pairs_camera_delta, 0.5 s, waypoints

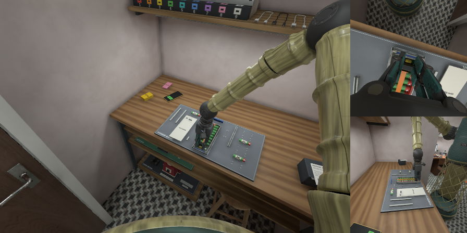R 146 151 912, -5 78 62, -86 -35 37, 25. Base. Camera 797, 0 -72 -69

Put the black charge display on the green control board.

position x=+0 y=+5 z=+5 grip=-11 | base forward=+0 left=+0 turn_left=+0.0
